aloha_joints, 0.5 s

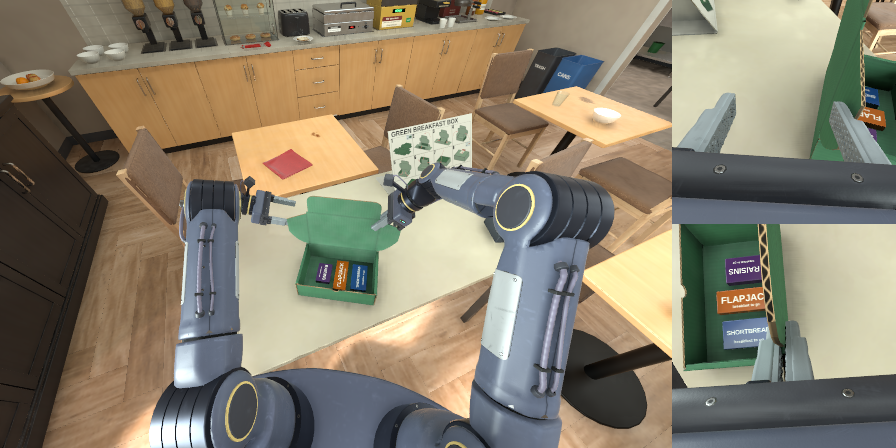R joints -15 49 -13 76 29 58 81, 569 -32 204, -1 57 -82, 100 -1 -2, 3. L joints 9 65 -40 60 81 96 48, 610 246 173, 21 -92 -34, -97 -23 1, 80. Torso joints 570. Base. Camera 52 13 781, 65 10 -75, 15 -99 0
[0.163, 1.134, -0.692, 1.050, 1.416, 1.682, 0.831, 0.73, -0.254, 0.856, -0.226, 1.322, 0.512, 1.018, 1.406, 0.03, 0.570, 0.000, 0.000, 0.000]

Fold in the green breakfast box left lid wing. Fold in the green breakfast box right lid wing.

[0.068, 1.090, -0.713, 1.219, 1.358, 1.700, 0.717, 0.73, -0.253, 0.857, -0.226, 1.321, 0.512, 1.017, 1.408, 0.00, 0.570, 0.000, 0.000, 0.000]
